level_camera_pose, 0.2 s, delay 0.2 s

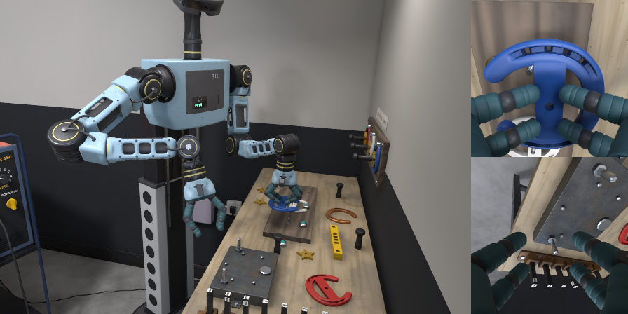R -61 464 822, 26 92 -29, 95 -20 24, 44, tips 19 -30 131, 19 30 131, -19 30 131, -19 -30 131. L 182 525 1106, 1 100 0, -97 1 26, 15, tips 19 15 109, 19 -16 109, -19 -16 109, -19 15 109. Base. Camera 609, 1 30 95, 100 -3 0
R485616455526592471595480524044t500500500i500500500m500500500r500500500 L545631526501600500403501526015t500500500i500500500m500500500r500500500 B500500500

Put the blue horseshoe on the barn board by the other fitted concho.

R485616456 L545632526500600500403500526000t500492495i500512492m500512492r500488492
